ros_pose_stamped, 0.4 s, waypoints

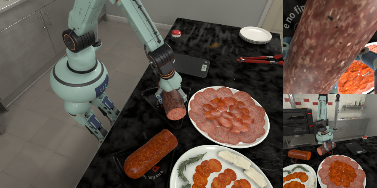R 500 -79 75, 27 20 -94, 82 46 33, 83, tips 0 -70 145, 32 24 146, -30 25 146. Camera 592 -713 733, -26 64 -72, 93 37 -1
pose: {position: {x: 0.5003, y: -0.0795, z: 0.0746}, orientation: {x: 0.497, y: 0.851, z: 0.156, w: 0.069}}
gripper: {position: 0.0828}
thumb: {thumb_x: 0.0000, thumb_y: -0.0699, thumb_z: 0.1446}
index: {index_x: 0.0315, index_y: 0.0237, index_z: 0.1464}
middle: {middle_x: -0.0300, middle_y: 0.0247, middle_z: 0.1460}

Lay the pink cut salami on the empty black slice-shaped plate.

pose: {position: {x: 0.4988, y: -0.0799, z: 0.0744}, orientation: {x: 0.497, y: 0.852, z: 0.151, w: 0.068}}
gripper: {position: 0.0676}
thumb: {thumb_x: 0.0000, thumb_y: -0.0232, thumb_z: 0.1415}
index: {index_x: 0.0258, index_y: -0.0073, index_z: 0.1387}
middle: {middle_x: -0.0212, middle_y: -0.0077, middle_z: 0.1361}
